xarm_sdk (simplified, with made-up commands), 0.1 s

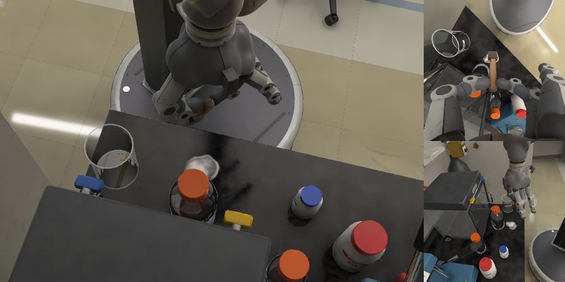R 291 -320 212, 4 -4 -100, 33 94 -2, 10, tips 0 -20 158, 30 99 175, 0 13 160, -30 99 175. Camera 547 -603 920, -27 31 -91, 72 70 3
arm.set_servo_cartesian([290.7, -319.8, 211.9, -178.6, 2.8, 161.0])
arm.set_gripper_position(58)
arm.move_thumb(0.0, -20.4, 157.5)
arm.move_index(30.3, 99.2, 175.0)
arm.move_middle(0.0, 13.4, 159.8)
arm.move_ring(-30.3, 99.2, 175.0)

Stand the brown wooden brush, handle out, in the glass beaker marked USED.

arm.set_servo_cartesian([268.0, -354.1, 238.8, -178.8, 6.8, 155.9])
arm.set_gripper_position(0)
arm.move_thumb(0.0, -15.8, 155.4)
arm.move_index(30.3, 99.5, 174.8)
arm.move_middle(0.0, 6.0, 155.9)
arm.move_ring(-30.3, 99.5, 174.8)
